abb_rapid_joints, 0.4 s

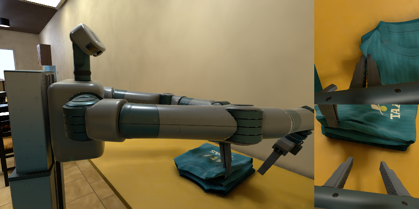R joints 93 29 -99 41 -60 91 -101, 764 -298 917, -14 36 -92, 93 37 0, 69. L joints 86 -9 -84 66 -95 80 -85, 624 -236 896, 4 -24 -97, -34 91 -24, 4. Torso joints 641. Base. Camera 109 -759 1293, 33 93 -18, 94 -33 3
T_ROB_R: MoveAbsJ [92.9,29.4,-98.6,40.7,-60.4,91.3,-101.4], vmax, fine, tool0;
T_ROB_R: g_MoveTo 68.9;
T_ROB_L: MoveAbsJ [86.0,-8.7,-84.5,66.2,-94.7,79.9,-85.4], vmax, fine, tool0;
T_ROB_L: g_MoveTo 4.3;
Set_torso [641.1];
Set_base [0.0,0.0,0.0];

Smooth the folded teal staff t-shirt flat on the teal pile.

T_ROB_R: MoveAbsJ [93.0,29.4,-98.6,40.8,-60.4,91.3,-101.3], vmax, fine, tool0;
T_ROB_L: MoveAbsJ [87.1,-16.2,-87.4,54.7,-93.8,85.2,-88.0], vmax, fine, tool0;
T_ROB_L: g_MoveTo 5.8;
Set_base [0.1,0.0,0.0];
